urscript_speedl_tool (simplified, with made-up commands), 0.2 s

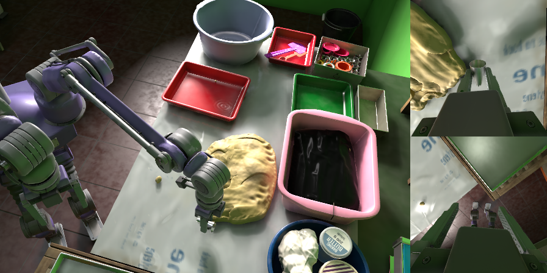R -284 730 346, 0 100 0, -87 0 -49, 80. L 47 923 408, 1 100 -3, -44 -2 -90, 25. Camera 965, 4 79 62, 100 -5 0

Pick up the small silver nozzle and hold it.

right: speedl(in_tool([0.000, 0.000, 0.000, 0.00, 0.00, 0.00]), a=5)
right: rq_move(0)
left: speedl(in_tool([-0.024, -0.042, -0.140, -0.18, 0.26, 0.33]), a=5)
left: rq_move(200)
